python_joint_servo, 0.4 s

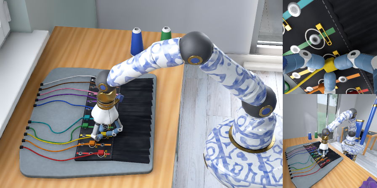R joints -9 37 -24 95 21 45 -135, 576 -77 32, 11 -1 -99, -36 93 -5, 18, tips 0 -17 132, 14 8 132, -15 9 133. Torso joints 520. Camera 545 1085 1245, -7 -75 -66, -99 11 -2
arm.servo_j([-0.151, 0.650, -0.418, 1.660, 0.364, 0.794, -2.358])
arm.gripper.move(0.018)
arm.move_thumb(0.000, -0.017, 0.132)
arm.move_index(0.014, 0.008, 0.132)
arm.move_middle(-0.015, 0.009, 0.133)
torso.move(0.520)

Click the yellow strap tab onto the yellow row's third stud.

arm.servo_j([-0.145, 0.665, -0.410, 1.660, 0.368, 0.781, -2.360])
arm.gripper.move(0.003)
arm.move_thumb(0.000, -0.007, 0.126)
arm.move_index(0.001, 0.000, 0.122)
arm.move_middle(-0.001, 0.001, 0.122)
torso.move(0.519)
